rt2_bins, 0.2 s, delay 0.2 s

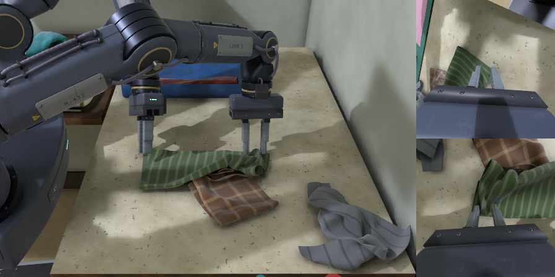R 589 36 27, -3 -34 -94, -100 1 3, 28. L 345 67 25, -7 -55 -83, -34 79 -50, 22. Base. Camera 398 -712 611, 9 80 -59, 99 -11 0

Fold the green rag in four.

0 129 128 133 136 126 128 190 126 133 129 135 127 128 204 128 128 128
